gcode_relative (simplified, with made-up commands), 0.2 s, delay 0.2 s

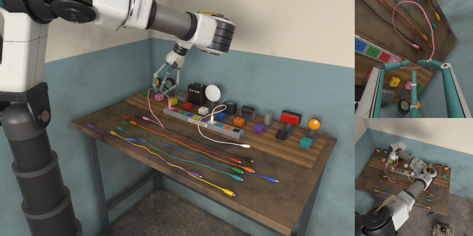R 587 -263 139, 3 44 -90, 40 82 41, 26, tips 0 -19 200, 17 10 200, -17 10 200. Base. Camera -589 -516 608, 88 13 -46, 14 -99 -1

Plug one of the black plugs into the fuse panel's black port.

G91 G1 X-7.2 Y14.1 Z-1.8 A-0.6 B1.8 C-7.8 S25.8
